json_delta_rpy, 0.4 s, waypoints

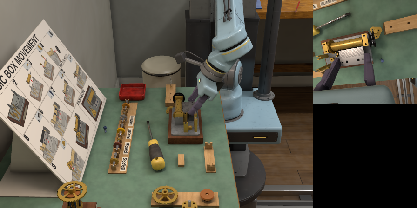R 476 -136 62, 0 -52 -85, -100 0 0, 55. Base. Camera 1441 -172 641, -85 -6 -52, -5 100 -4

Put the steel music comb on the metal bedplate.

{"arm": {"grip": 0.96}}
